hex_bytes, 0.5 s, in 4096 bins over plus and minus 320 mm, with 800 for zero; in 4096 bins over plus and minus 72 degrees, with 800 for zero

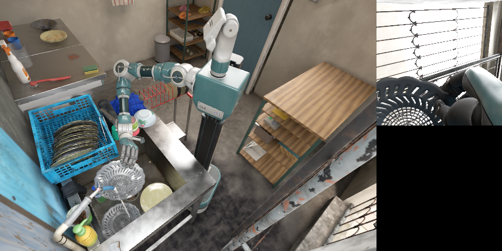R -198 798 438, -11 29 -95, 62 -73 -30, 0, tips 17 60 118, 21 71 125, 4 69 124, -13 67 121, -27 69 109. Base. Camera 1251, 7 75 66, 100 -9 0

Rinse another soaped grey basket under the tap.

81A7EB8818276DE991FFF800800800800800800800800800800800800800800800800800800
